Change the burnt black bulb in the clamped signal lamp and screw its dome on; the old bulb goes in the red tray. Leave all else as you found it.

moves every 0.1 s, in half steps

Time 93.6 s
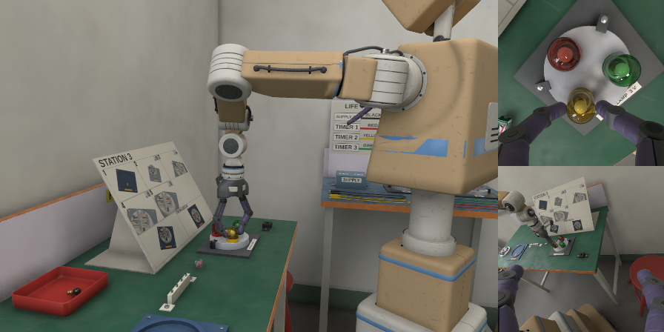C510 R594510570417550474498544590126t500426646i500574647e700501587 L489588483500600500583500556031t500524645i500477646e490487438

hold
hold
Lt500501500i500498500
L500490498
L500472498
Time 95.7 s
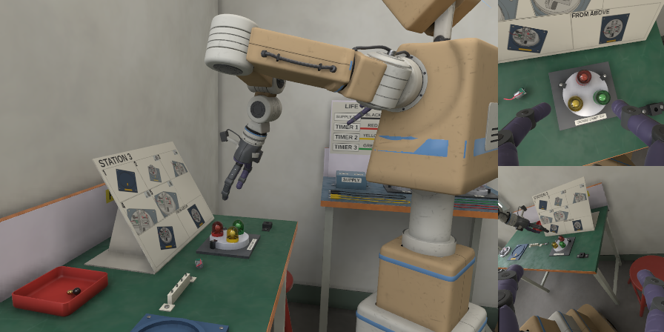C510 R594510570417550474498544590126t500426646i500574647e700501588 L489559483467591525539489592069t500543646i500458646e491476421

hold
hold
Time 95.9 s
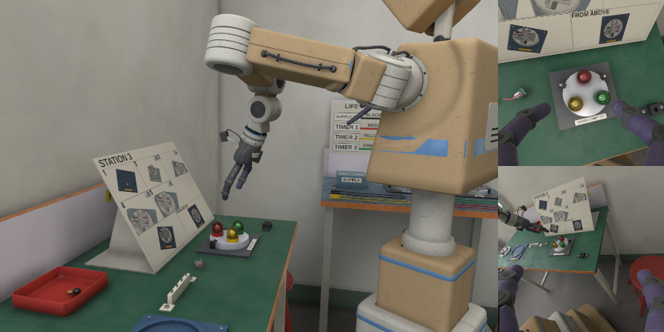C510 R594510570417550474498544590126t500426646i500574647e700501588 L489559483467591525539489592069t500543646i500458646e491476421

hold
hold
hold
hold
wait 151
done
